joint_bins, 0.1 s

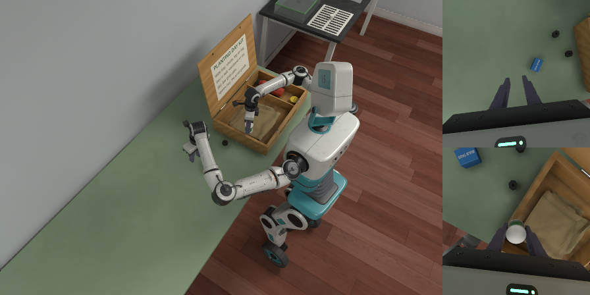R joints 93 9 -88 87 -87 92 44, 441 21 147, 0 1 -100, 56 -83 0, 47. L joints 113 70 -96 98 -84 97 28, 467 406 241, 15 1 -99, 1 -100 0, 34. Torso joints 349. Base. Camera -257 993 1621, 40 -42 -81, -73 -68 0

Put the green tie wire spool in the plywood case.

128 142 128 139 127 127 130 81 128 128 128 128 128 128 128 68 128 128 128 128
